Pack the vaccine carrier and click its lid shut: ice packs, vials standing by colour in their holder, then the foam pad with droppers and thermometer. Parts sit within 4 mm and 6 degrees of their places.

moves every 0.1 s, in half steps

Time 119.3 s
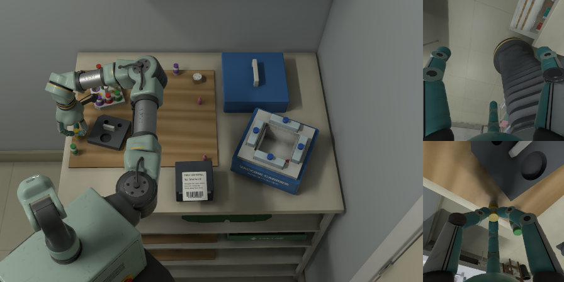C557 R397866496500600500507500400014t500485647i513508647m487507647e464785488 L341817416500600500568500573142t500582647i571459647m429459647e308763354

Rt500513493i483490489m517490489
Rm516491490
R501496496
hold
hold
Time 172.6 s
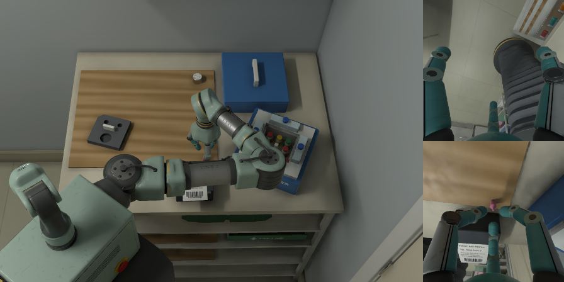C557 R505861475501600497593498464026t500479646i518510646m481511647e544793419 L331817414500600500560500580142t500582647i571459647m429459647e304764349

R501504490508500503500
R501510490
R503518492
R501530496
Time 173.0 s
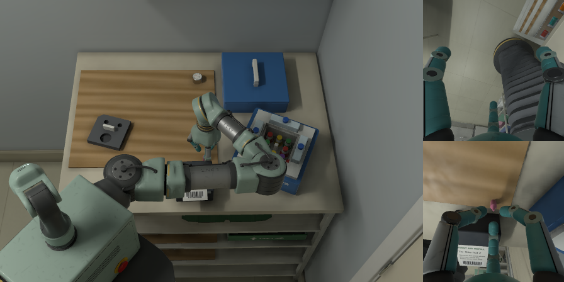C557 R505862475500600500593500464025t500479646i518510646m483510646e544795416 L331817414500600500560500580142t500582647i571459647m429459647e304764349

R501546498
R501556498
R504564501m494500503e498524499
R506504506500500500500t500499500i501501500m490501505e499502504
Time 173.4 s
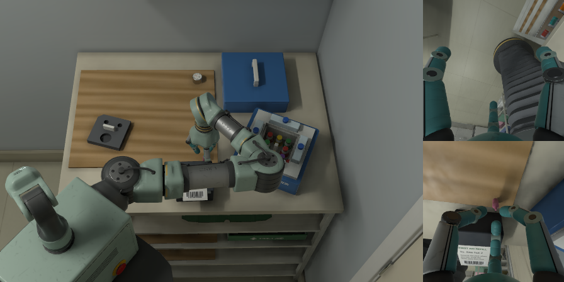C557 R504864473501600496593498464022t500479646i518510646m491512641e544794420 L330817413500600500560499580142t500582647i571459647m429459647e304764349

R509502510501500503500m486499507e499506496
Rm485499508e501512484
Rm489499504
hold
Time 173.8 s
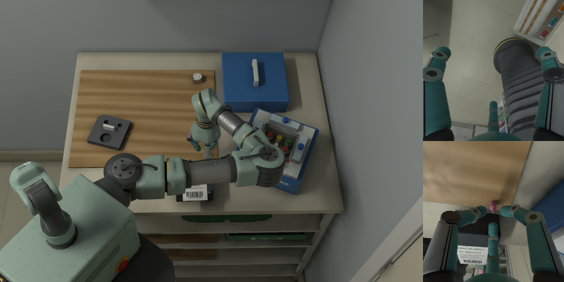C557 R505863476500600494594498465029t500478647i519511646m479511648e544793421 L331817415500600499560500580142t500582647i571459647m429459647e304764349

R499506489m495500502
R499504491
R499504496
R501502496m492501501
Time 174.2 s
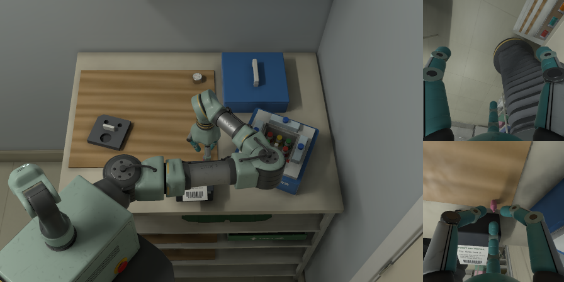C557 R505863475500600496594498465028t500478646i519511646m481511648e544793420 L331817414500600500560500580142t500582647i571459647m429459647e304764349

R501500496
R501498496
R501496496m494501501
R501494496m499500500
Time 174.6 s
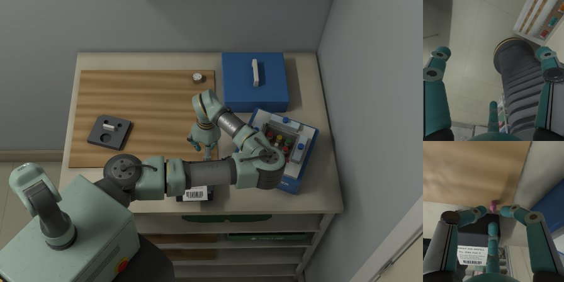C557 R505863476500600496594499465029t500478646i519511646m480510647e544793419 L331817414500600500560500580142t500582647i571459647m429459647e304764349

R499490496t500504498i495497498m506497497
R499486496t500507497i491495496m512495495
R499486497t500509496i488493494m515493493
R501492498
